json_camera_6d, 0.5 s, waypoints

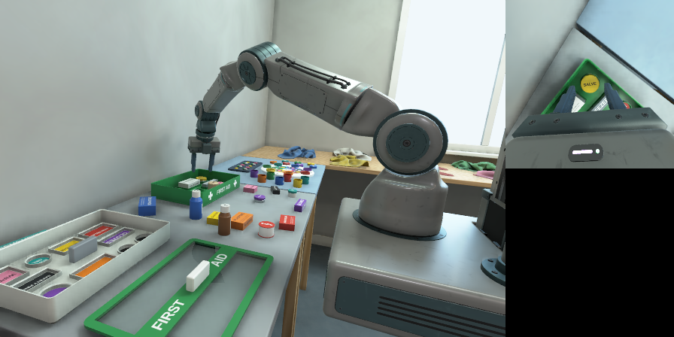R -195 -1 1094, -15 90 41, 92 -2 40, 55. Base. Camera 1097, 6 -98 -20
{"arm": {"position": [-0.195, -0.001, 1.094], "rotation": [-0.372, -0.433, 0.821, 0.915, -0.024, 0.402], "gripper": 0.055}, "base": [0.000, 0.000, 0.000]}

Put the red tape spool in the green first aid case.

{"arm": {"position": [-0.111, 0.009, 0.940], "rotation": [-0.558, -0.293, 0.776, 0.821, -0.061, 0.568], "gripper": 0.056}, "base": [0.000, 0.000, 0.000]}
